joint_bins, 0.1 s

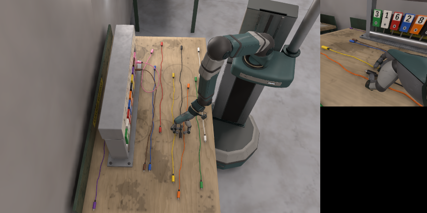R joints 38 58 126 -53 47, 466 -270 14, 53 15 -83, 28 -96 1, 13, tips 17 27 107, 17 67 108, 7 44 74. Torso joints 703. Base. Camera 1139 -164 1340, -51 -17 -84, -32 95 0

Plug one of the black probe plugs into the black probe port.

128 131 126 127 128 17 128 128 128 128 128 128 128 128 128 128 128 128 128
